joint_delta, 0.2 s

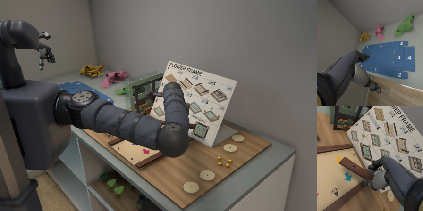R joints 99 115 -97 126 74 -58 23, 364 -490 121, 0 0 -100, 99 -14 0, 21, tips 15 29 124, 23 64 125, 6 64 125, -10 42 56, -22 42 51. L joints 90 43 -59 97 64 -97 45, 596 216 300, 0 0 -100, -100 0 0, 96, tips 15 12 123, 21 -106 124, 4 -106 125, -13 -107 122, -28 -104 102. Torso joints 623. Base. Camera -721 -634 748, 88 18 -44, 18 -98 -5

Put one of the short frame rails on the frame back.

R499419483520384450725485t501516495i499491497m500492497r500499501l500500500 L500500500499501500499500 B500500500
